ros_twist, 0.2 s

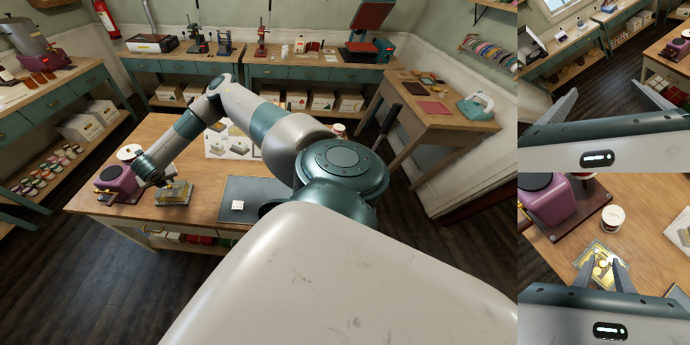R 693 -244 124, 44 -22 -87, -43 -90 0, 41. L 412 507 556, 81 4 -58, -7 -99 -16, 128. Base. Head -59 51. Camera 93 -63 769, 32 -54 -78, -86 -51 0

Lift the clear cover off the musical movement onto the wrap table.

right_twist: {linear: {x: -0.004, y: 0.002, z: -0.071}, angular: {x: -0.01, y: 0.01, z: -0.01}}
right_gripper: {position: 0.045}
left_twist: {linear: {x: 0.002, y: -0.001, z: 0.000}, angular: {x: 0.00, y: 0.00, z: 0.00}}
left_gripper: {position: 0.128}
cmd_vel: {linear: {x: 0.000, y: 0.000}, angular: {z: 0.00}}
head: {pan: 0.00, tilt: 0.00}
